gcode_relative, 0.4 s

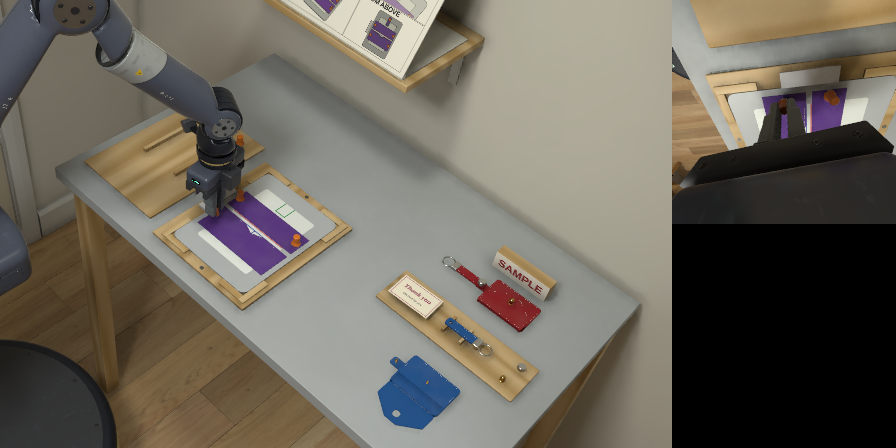R 475 -201 37, 0 0 -100, 98 18 0, 11. Base. Camera -298 -1020 1212, 56 40 -73, 67 -73 13

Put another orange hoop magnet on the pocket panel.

G91 G1 X-0.2 Y0.0 Z-4.1 A0.0 B0.0 C0.0 S0.1
